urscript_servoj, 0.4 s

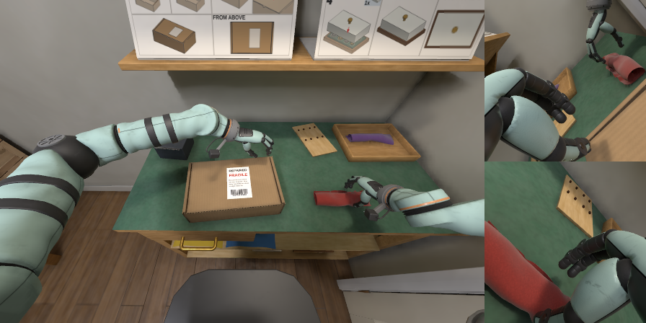R joints 59 105 -87 137 27 -45 105, 394 -359 55, 9 0 -100, 100 0 9, 51, tips 12 8 105, 18 71 106, 3 71 105. L joints 79 42 -69 92 126 -40 -33, 495 -62 144, 2 -39 -92, -3 92 -39, 29, tips 12 -19 104, 18 -60 105, 3 -60 105. Torso joints 221. Base. Head 0 43. Camera 154 -1 537, 62 0 -79, 0 -100 0
servoj([1.0229, 1.8278, -1.5196, 2.3833, 0.4628, -0.7924, 1.8363]) # right
rq_move(94) # right
set_thumb([0.012, 0.008, 0.105]) # right
set_index([0.018, 0.071, 0.106]) # right
set_middle([0.003, 0.071, 0.105]) # right
servoj([1.3781, 0.7264, -1.2074, 1.5997, 2.1974, -0.6972, -0.5694]) # left
rq_move(165) # left
set_thumb([0.012, -0.019, 0.104]) # left
set_index([0.018, -0.060, 0.105]) # left
set_middle([0.003, -0.060, 0.105]) # left
set_torso([0.221])
set_base([0.000, 0.000, 0.0000])
set_head([0.0009, 0.7508])

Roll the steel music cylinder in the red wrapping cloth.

servoj([0.9952, 1.8679, -1.5053, 2.4480, 0.3467, -0.8261, 1.9461]) # right
rq_move(76) # right
set_thumb([0.013, 0.005, 0.105]) # right
set_index([0.018, 0.074, 0.106]) # right
set_middle([0.003, 0.075, 0.105]) # right
servoj([1.3783, 0.7258, -1.2074, 1.5986, 2.1976, -0.6976, -0.5695]) # left
rq_move(164) # left
set_thumb([0.013, -0.019, 0.104]) # left
set_index([0.018, -0.059, 0.105]) # left
set_base([0.000, 0.000, 0.0002])
set_head([-0.0014, 0.7497])
